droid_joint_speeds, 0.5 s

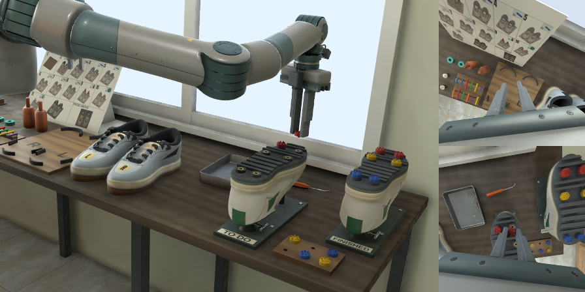R joints 71 56 -59 78 -104 101 -163, 652 -516 227, 0 -1 -100, 1 -100 1, 23. L joints 87 68 -83 135 -87 94 -65, 426 330 260, 0 -1 -100, 75 -66 0, 28. Torso joints 763. Base. Camera -356 -1381 637, 61 72 -33, 77 -63 6

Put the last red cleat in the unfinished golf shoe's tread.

[-0.10, -0.01, 0.00, -0.04, -0.03, -0.11, 0.31, 1.00, 0.00, 0.00, 0.00, 0.00, 0.00, 0.00, 0.00, 0.78, 0.000, 0.000, 0.000, 0.000]
